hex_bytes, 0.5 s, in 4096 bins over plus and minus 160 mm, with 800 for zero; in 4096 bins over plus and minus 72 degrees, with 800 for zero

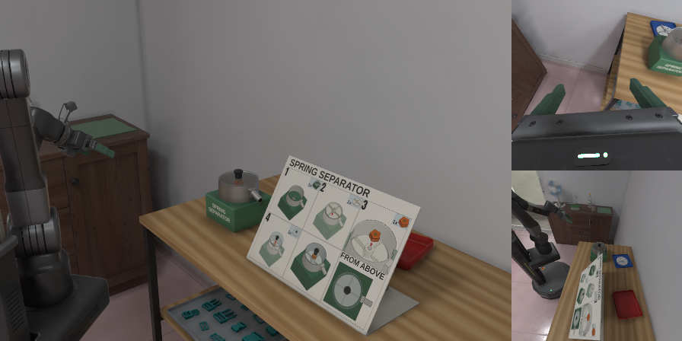R -479 567 1580, 55 60 58, 80 -15 -59, 110. Base. Camera 777, 0 37 93, 100 0 0

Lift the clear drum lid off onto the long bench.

9D6CA9B056937D497B73B800800800
